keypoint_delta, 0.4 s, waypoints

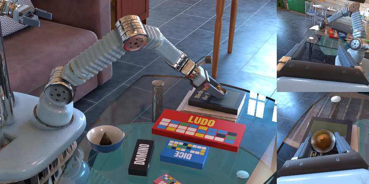R 330 914 1680, 78 62 -2, -2 0 -100, 69. L -419 696 1933, 93 16 -33, -34 -1 -94, 94. Camera 984, 0 48 88, 100 0 0

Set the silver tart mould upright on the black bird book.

R500498499498499528499501478 L500500500500500500500500500
